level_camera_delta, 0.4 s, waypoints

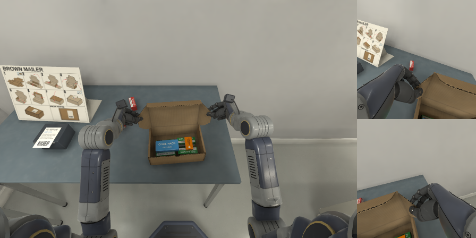R 139 486 437, -62 71 34, 49 0 87, 4, tips 22 38 124, 28 60 126, 5 54 124, -12 52 120, -28 55 109. L -166 486 414, 56 71 43, 61 0 -79, 5, tips 18 -38 124, 18 -60 126, 5 -56 125, -12 -48 119, -27 -53 109. Base. Head 0 50. Camera 691, 0 77 64, 100 0 0

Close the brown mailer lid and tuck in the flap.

R533478534511474526536t494478500i496517499m499522501r500525502l500520501 L462477528514525476535t497522500i502482499m499479500r499470502l500474500 B500500500
